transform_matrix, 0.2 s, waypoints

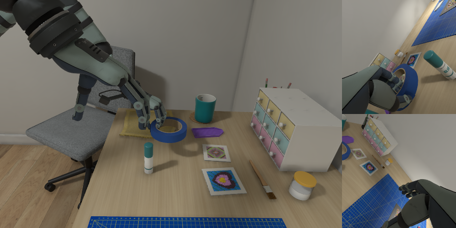R 501 -43 1035, 0 0 -100, 100 0 0, 81, tips 13 -10 103, 18 89 104, 3 90 105, -11 90 102. L 561 247 839, 24 -8 -97, -91 32 -26, 13, tips 13 -23 105, 17 -49 106, 3 -47 105, -11 -49 103. Camera 577 -349 1208, 5 88 -48, 100 -3 5
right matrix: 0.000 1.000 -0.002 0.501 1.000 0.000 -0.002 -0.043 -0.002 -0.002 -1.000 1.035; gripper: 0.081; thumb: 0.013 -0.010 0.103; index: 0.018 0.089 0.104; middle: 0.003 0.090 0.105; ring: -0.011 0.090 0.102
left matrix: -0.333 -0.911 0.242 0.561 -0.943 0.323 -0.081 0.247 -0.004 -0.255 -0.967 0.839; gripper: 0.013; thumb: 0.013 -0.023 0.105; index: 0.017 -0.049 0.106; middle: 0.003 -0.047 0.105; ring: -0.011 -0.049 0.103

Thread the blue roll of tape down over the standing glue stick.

right matrix: 0.000 1.000 -0.001 0.502 1.000 0.000 -0.001 -0.043 -0.001 -0.001 -1.000 1.034
left matrix: -0.340 -0.908 0.244 0.551 -0.941 0.330 -0.080 0.237 -0.007 -0.256 -0.967 0.859; gripper: 0.000; thumb: 0.013 -0.043 0.099; index: 0.017 -0.038 0.102; middle: 0.003 -0.045 0.104; ring: -0.010 -0.045 0.101
